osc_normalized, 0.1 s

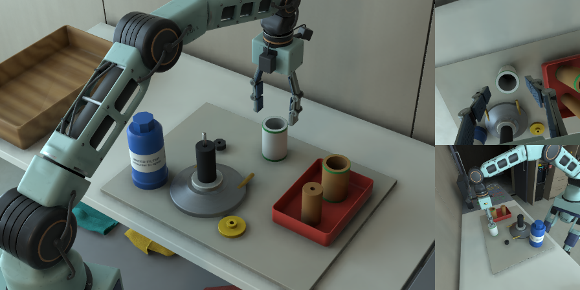R 623 -270 142, -1 1 -100, -34 -94 -1, 80. Base. Camera -664 -538 1116, 74 23 -63, 27 -96 -4

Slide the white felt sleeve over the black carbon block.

[0.003, 0.000, -0.085, 0.000, 0.000, 0.000, -0.16, 0.000, 0.000, 0.000]
